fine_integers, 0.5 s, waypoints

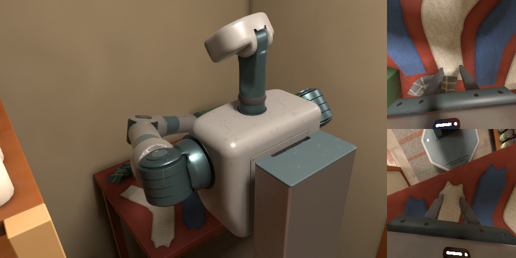R 362 -134 29, 0 0 -100, 50 87 0, 50. L 635 -161 31, 24 9 -97, -37 93 0, 50. Base. Camera -480 497 980, 74 -45 -50, -56 -83 -7
36225,-13376,2906,-8121,-30342,-25,5020,63530,-16140,3077,-5413,28308,679,5006,0,0,0

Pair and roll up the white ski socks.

36285,-13395,1558,-8126,-30331,-17,5020,63412,-16244,1718,-5417,28283,649,5006,-1,4,-2
